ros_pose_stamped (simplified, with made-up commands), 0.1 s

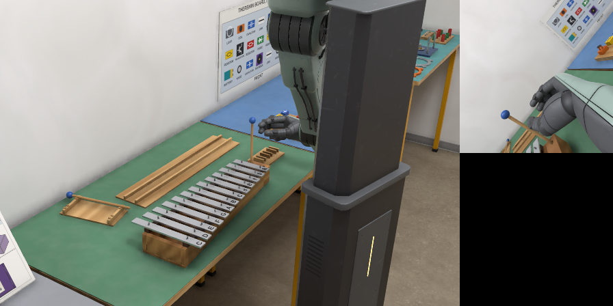R 459 -339 167, 36 93 -2, 93 -36 0, 23, tips 19 35 148, 31 77 150, 8 78 150, -13 48 80. Base. Camera -778 1049 994, 64 -63 -44, -69 -72 3
pose: {position: {x: 0.4588, y: -0.3387, z: 0.1671}, orientation: {x: -0.590, y: -0.402, z: -0.578, w: 0.396}}
gripper: {position: 0.0232}
thumb: {thumb_x: 0.0195, thumb_y: 0.0349, thumb_z: 0.1484}
index: {index_x: 0.0312, index_y: 0.0767, index_z: 0.1503}
middle: {middle_x: 0.0083, middle_y: 0.0776, middle_z: 0.1495}
ring: {ring_x: -0.0132, ring_y: 0.0482, ring_z: 0.0796}
base: {forward: 0.0000, left: 0.0000, turn_left: 0.000}

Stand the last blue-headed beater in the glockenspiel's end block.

pose: {position: {x: 0.4726, y: -0.3402, z: 0.1847}, orientation: {x: -0.620, y: -0.397, z: -0.563, w: 0.375}}
index: {index_x: 0.0312, index_y: 0.0768, index_z: 0.1503}
middle: {middle_x: 0.0083, middle_y: 0.0777, middle_z: 0.1495}
ring: {ring_x: -0.0132, ring_y: 0.0483, ring_z: 0.0791}
